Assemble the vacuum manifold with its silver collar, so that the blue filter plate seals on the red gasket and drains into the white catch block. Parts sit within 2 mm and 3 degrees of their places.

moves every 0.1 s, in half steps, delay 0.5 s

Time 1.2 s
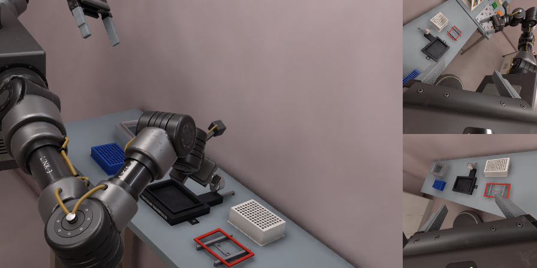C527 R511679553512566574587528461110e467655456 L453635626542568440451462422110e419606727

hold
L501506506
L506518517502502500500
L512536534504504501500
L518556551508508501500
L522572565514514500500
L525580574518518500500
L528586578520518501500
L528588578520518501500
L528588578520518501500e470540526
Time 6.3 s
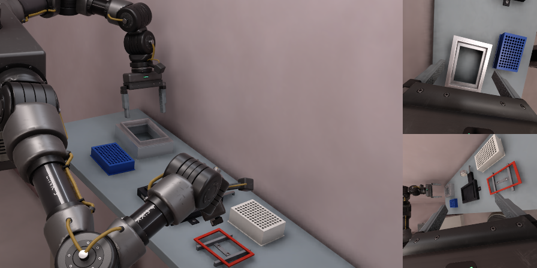C527 R522696558508554584538576448110e470678464 L481717700516594471413500450110e413641740

R495552600500504546500e554534578
R490548606494502546500e560524582
R486544609488500543500e565516589
R482542611485498540500e566506593
R478540608479496538500e566492597
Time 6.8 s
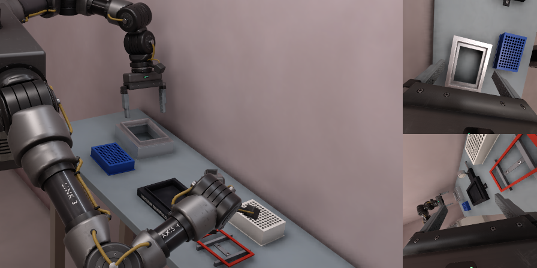C527 R524709576496548587500588452110e480691478 L481717700516594471413500450110e413642740

R476538604474496533500e568478600
R477534598468498526500e565468601
R483534586465498520500e561458601
R488532575462500513500e559446601
R492534580462504509500e551444603
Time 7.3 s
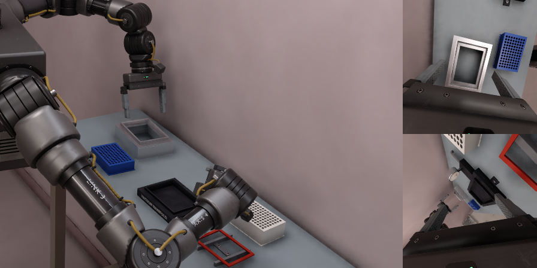C527 R521720602477551583470577444110e496694499 L481717700516594471413500450110e413642740

R499536587463510503500e541446602 L499504510
R511532588468514496500e530446595
R500500512502500500500e497506492 L500508514 B500500500
R496504497510500501500 B500500499
R503494458 L504500497
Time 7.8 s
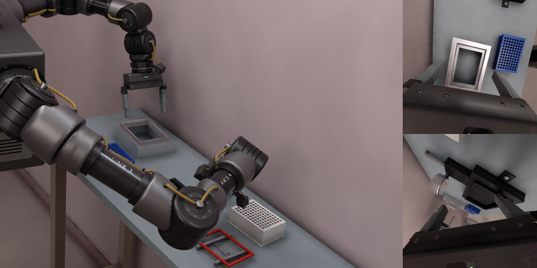C527 R519727615465572560460547421110e513679523 L481716697516595472413500451110e413642740

R506490452 L506492483502502500500
R498500484504502501500
R501504490 L500500502500500500500
R512504487492502499500
R523500481489504494500e508474501 L498500502
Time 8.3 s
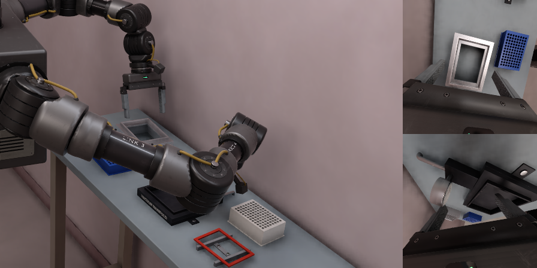C527 R520729620464579549461535415110e517673530 L481718701516594471413499450110e413642740

R538498473481510487500e514454504
R553494465474514482500e519436509 L499498496
R566492456467514477500e521420513
R581492452463520475500e520414519
R598492444465532473500e515418510 L511500493
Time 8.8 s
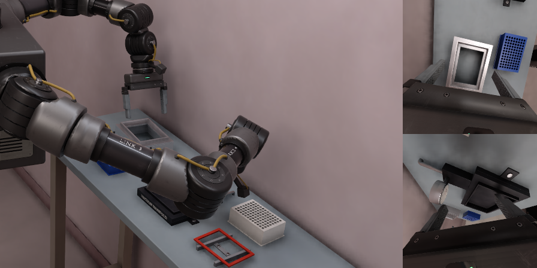C527 R520728619466579551457536417109e516673528 L481717700516594471413500451110e414642739

R511508491504500503500e499508496 L513502490 B500500500
Re493534477
R507512495 L520504484
R515502492
L491498507
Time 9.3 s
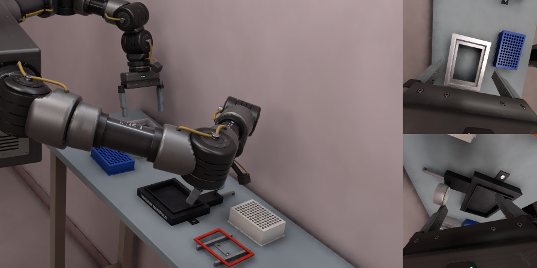C527 R522727618476591533461522411110e520658536 L478716701517594471413500451110e413642740

R510498497 L491502511
R510494497500510500494
R506486497e501486490
R502472498e505472491 L505498495
R496454499e506458483
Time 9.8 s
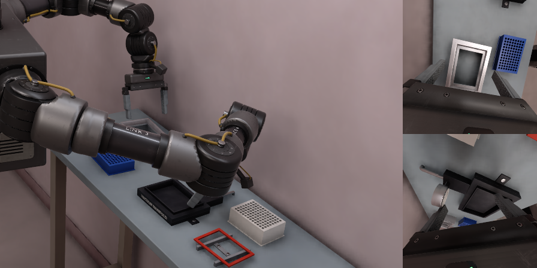C527 R521728617471588538463526411110e520662535 L481717699516594471413500451110e413642740

R492440499499506496500e506446485 L500500500
R501428494495508493500e507426491
R515430490487512490500e505412505
R534448484480518485500e504412515
R547472480474522481500e501426526 L500500500
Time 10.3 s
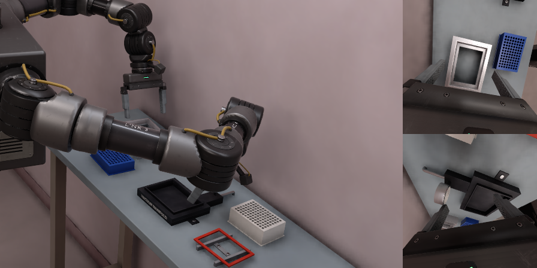C527 R521724617472588538460525412104e520657534 L481717699516594471413500451110e413642740

R556486475472522480500e498436532
R560494472472522480500e495438540
R560498472473524478500e492442543
R560498472473524478500e490446545
R558500471473522478500e489454553
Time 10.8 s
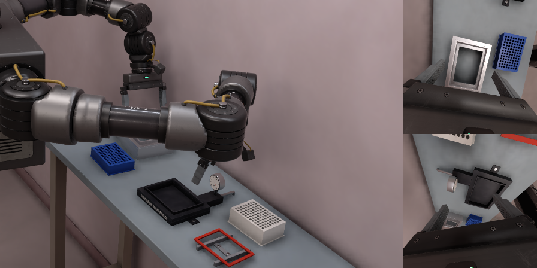C527 R526711615485594530452519415104e521639535 L481717699516594471413500451110e413642740

R558500471472522480500e486458559
R556500471472522480500e484462560
R556502471473524478500e483474566
R556504471473524478500e485490569
R554512471473524478500e482498572
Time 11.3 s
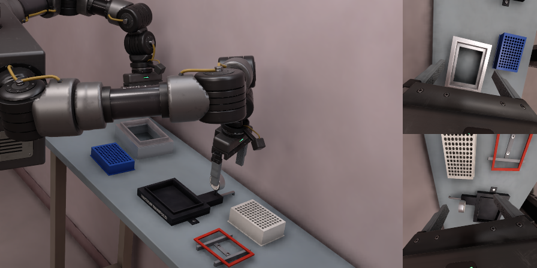C527 R541710607505600508438509422104e520626546 L481717699516594471413500451110e413642739

R552520472472522480500e482514574
R543530477478518483500e485524567
R532540484485512488500e494540548
R520542488493506493500e499534524
R511530493e501524510
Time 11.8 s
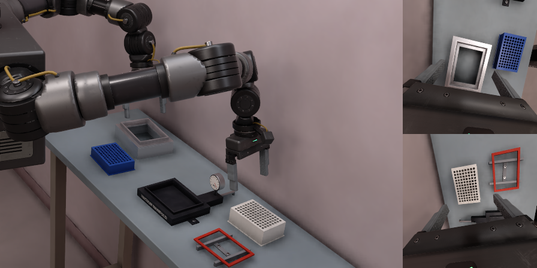C527 R554711600520597483425504434104e516621561 L481717699516594471413500451110e413641739

R504512497e501510504
R500504500
hold
hold
hold
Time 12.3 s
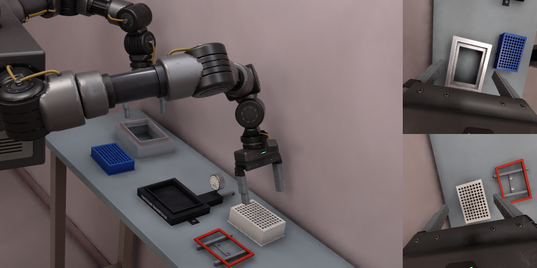C527 R562719596526592470419503441104e515627572 L481717699516594471413500451110e413642740

R496514501500498502500
R492530501499496504500
R490546503499492508500
R494550501501492508500
R496548501
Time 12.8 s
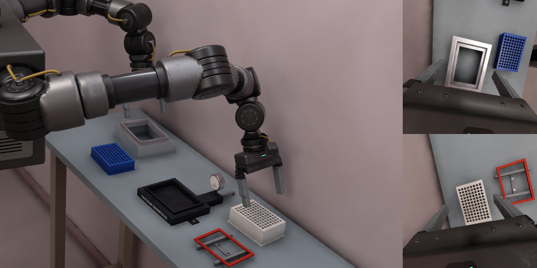C527 R562720596526592470419503441104e515628571 L481717699516594471413500451110e413642740

R498540500
R498534500
R500530500
R500522502
R500512500
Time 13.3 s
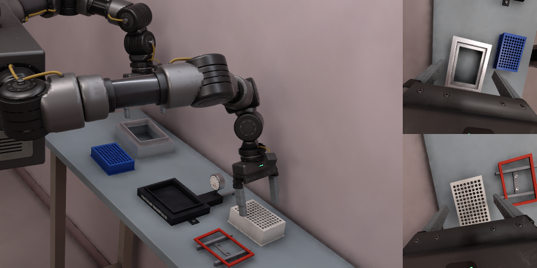C527 R560729597523593471422500437104e516634572 L481717699516594471413500451110e413642740

hold
hold
hold
hold
R500500500500500500460
